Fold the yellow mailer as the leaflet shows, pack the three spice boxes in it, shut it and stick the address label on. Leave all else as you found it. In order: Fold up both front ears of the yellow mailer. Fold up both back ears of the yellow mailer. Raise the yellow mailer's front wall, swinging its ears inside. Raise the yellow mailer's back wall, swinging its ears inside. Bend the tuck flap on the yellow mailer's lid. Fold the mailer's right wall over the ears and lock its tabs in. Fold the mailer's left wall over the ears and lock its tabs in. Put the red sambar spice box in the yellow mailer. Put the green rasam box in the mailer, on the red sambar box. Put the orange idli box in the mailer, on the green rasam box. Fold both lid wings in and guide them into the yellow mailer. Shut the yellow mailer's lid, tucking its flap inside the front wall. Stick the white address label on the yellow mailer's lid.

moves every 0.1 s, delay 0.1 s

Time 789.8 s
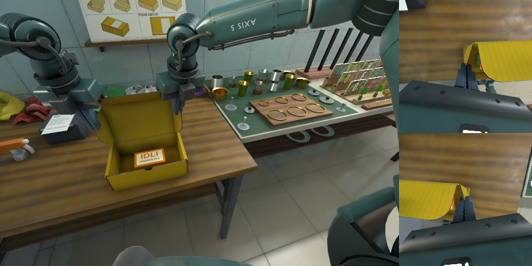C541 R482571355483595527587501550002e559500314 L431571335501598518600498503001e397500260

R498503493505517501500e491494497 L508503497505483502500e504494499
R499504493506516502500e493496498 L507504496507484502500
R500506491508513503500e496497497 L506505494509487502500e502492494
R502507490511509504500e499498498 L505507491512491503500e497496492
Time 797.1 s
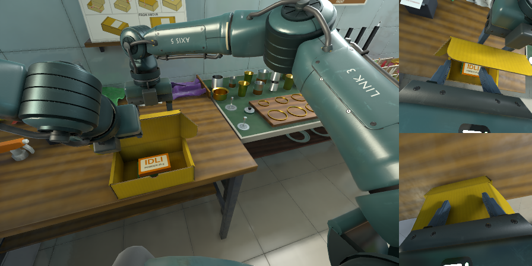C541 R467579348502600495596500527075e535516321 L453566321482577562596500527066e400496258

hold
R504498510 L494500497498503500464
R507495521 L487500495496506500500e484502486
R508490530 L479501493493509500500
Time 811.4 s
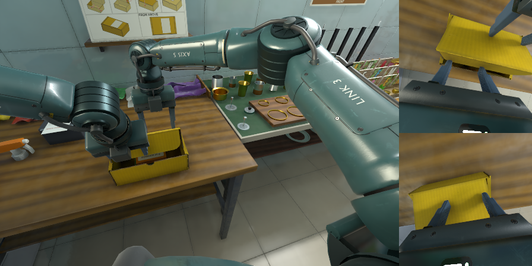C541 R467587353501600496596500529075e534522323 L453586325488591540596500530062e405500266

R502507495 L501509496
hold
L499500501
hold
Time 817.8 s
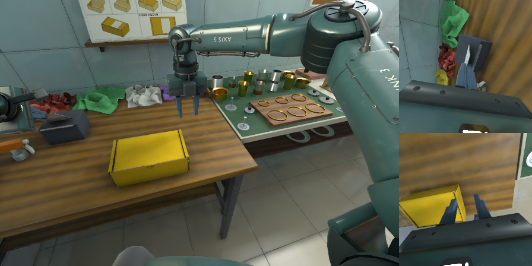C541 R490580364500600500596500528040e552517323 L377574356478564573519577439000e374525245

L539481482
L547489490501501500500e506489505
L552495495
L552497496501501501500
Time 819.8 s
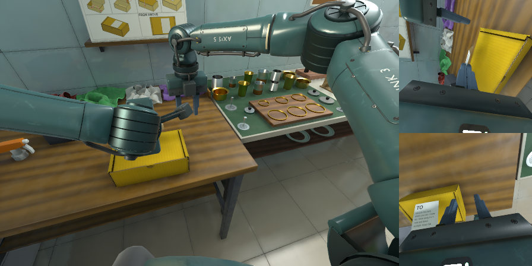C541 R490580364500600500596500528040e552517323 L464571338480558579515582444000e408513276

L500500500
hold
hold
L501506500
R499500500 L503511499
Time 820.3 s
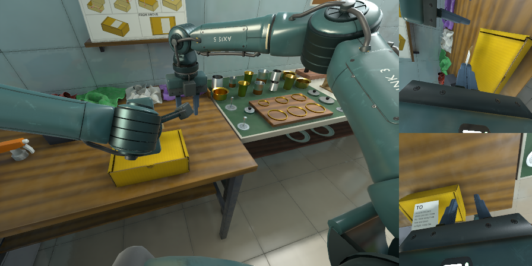C541 R490580364500600500596500528040e552517323 L464571338480558579515582444000e408513276

R493501497 L502513499
R484502494499500500500 L501512498
R475503490498500500500 L501513494501500500500
R470504488498501499500 L503514490502500501500
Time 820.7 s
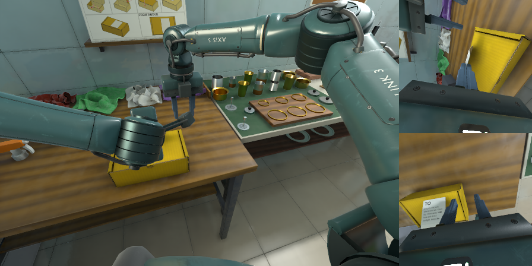C541 R485580362500600499596500528040e550517323 L465576338479557579515582445000e409515277

R468504487498501499500 L504517488502500501500
R467504487498501500500 L503518489502500500500
R467504488497501500500 L502519491502500500500
R469506488498501499500 L502519493502500501500
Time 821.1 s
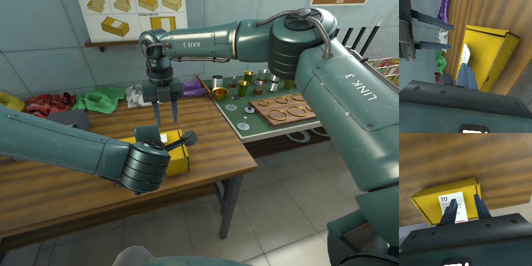C541 R472582357501600496597500526040e538519323 L467584333479555581514584447000e411519280

R476514487498501499500 L501516495
R484523488 L501513496501500500500e505505504
R493524491 L501507498
R499520494
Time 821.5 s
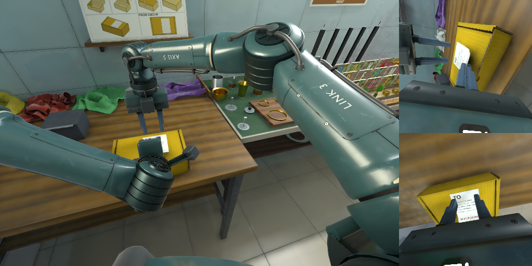C541 R462589352502600493597500525040e528524322 L467590331479553582513585449000e414523282

R501515497 L500500500
R501513499
R500507500
hold
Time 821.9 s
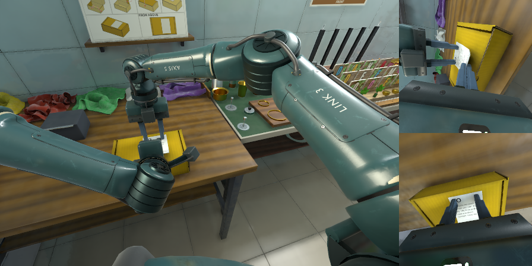C541 R462594351502600494597500525040e528526323 L467590331479553582513585449000e414523283

hold
L500500500500500500512
hold
L500500500
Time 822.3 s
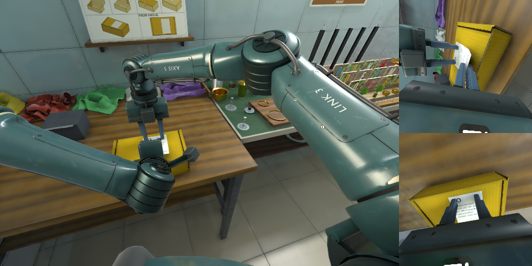C541 R462594351502600494597500525040e528526323 L467590331478553582513585449008e414523283

hold
L501500496499500499500
L502498488
R502501496 L500496478498500500500
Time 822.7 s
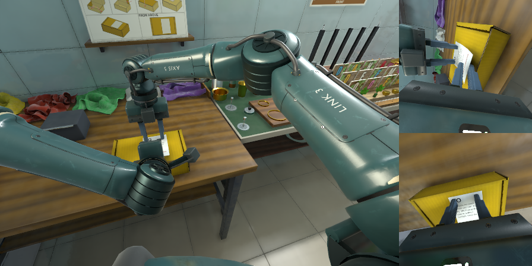C541 R462594351502600494597500525040e528526323 L467590329479553582514585448012e414523283

R504494487 L495494471497500500500
R506493479 L485492473496500499500
R506499477 L473492482496500498500
R504508483 L464493490495500498500
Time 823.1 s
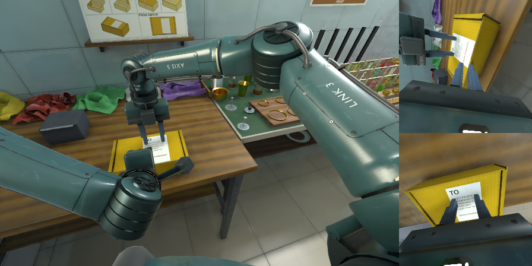C541 R464592345502600494597500525040e531524323 L463587319480557580514582445012e410521280

R502511492 L461494493494500499500
R501508498 L461493493494500499538e459488462
Re498500499 L461493493494500499500e463490459
R502500494 L461493493494499499500e464495457
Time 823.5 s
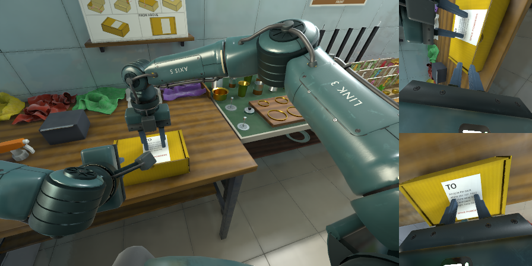C541 R465594342501600494597500525040e534523323 L447584315481564575516577438021e393517267

R504490486 L461493493494499498500e467497454
R506485480 L462493493494500498500
R506490478 L462492492494500499500
R505503483 L465494493495500499500
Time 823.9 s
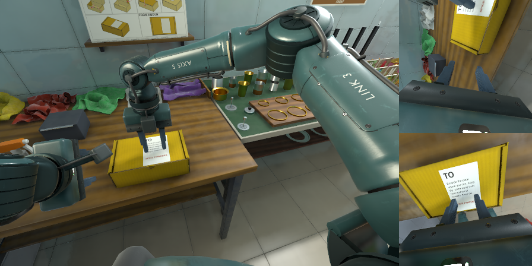C541 R467591336502600494597500525040e536519322 L431581312483571569518571432050e378515247

R502512492 L472495496496500499500
R501514498 L482497497
R500511500 L492498499499500500500
R500507500
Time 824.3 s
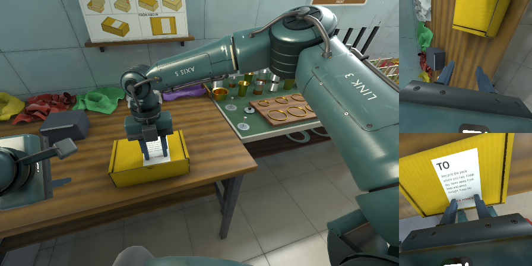C541 R467595332502600494597500525040e538519323 L420579310484574565519567428050e371518232

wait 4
L500501501
hold
hold
hold
R500496500
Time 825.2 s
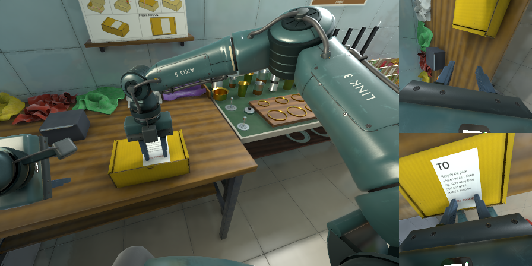C541 R467595333502600494597500525040e537519323 L420579310484574565519567428050e371518232

R501484501
R503468502
R508461503501500501500
R521468507503500501500
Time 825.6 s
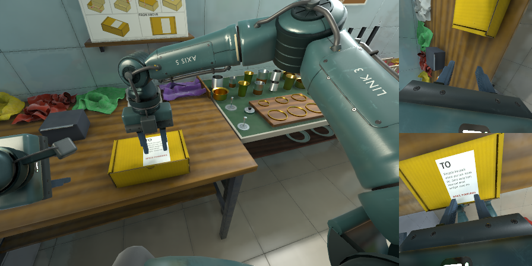C541 R468586333501600494597500525040e539516322 L420579310484574565519567428050e371518232

R534479511504500501500
R541488514505500501500
R542492515505500501500
R542493514505500501500
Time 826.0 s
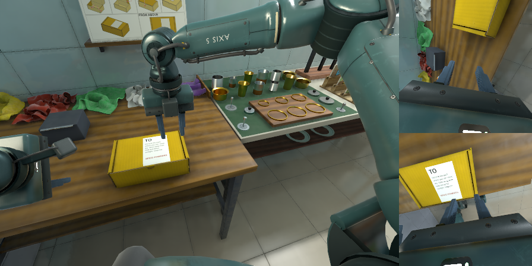C541 R483578337500600500597500525040e552510320 L420579310484574565519567428050e371518232

R542494514505500501500e541496491
R535495512505500501500e534496490
R525496508504500501500
R514498504
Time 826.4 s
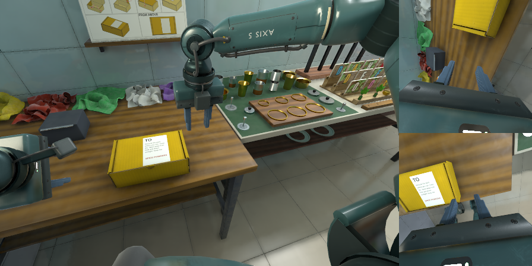C541 R499575343498600508597500525040e569509317 L420579310484574565519567428050e371518232

R505499502
hold
hold
hold
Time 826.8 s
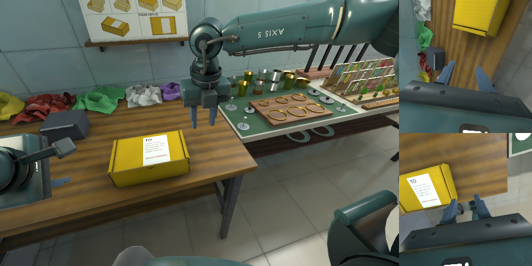C541 R501574344498600509597500525040e573509316 L420579310484574565519567428050e371518232

hold
hold
hold
hold
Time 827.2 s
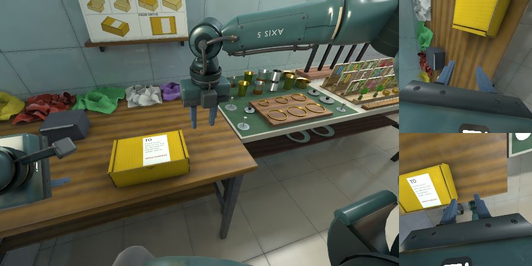C541 R501574344498600508597500525040e573509316 L420579310484574565519567428050e371518232

hold
hold
hold
hold
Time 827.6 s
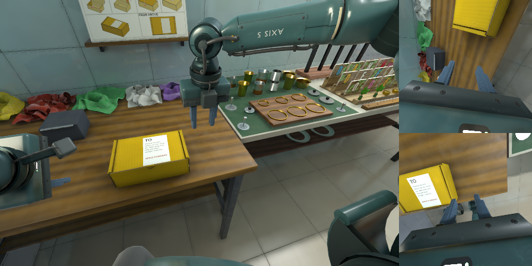C541 R501574344498600508597500525040e573509316 L420579310484574565519567428050e371518232

done
